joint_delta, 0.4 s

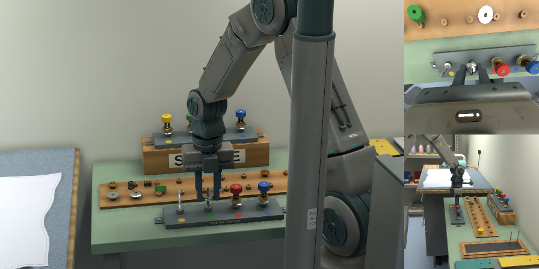R joints -22 26 -1 117 1 37 26, 471 162 55, 0 0 -100, -8 -100 0, 28. Torso joints 508. Base. Camera -845 465 791, 90 -20 -40, -22 -97 -2

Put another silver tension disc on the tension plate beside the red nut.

R500524501505501470500473 B500500500
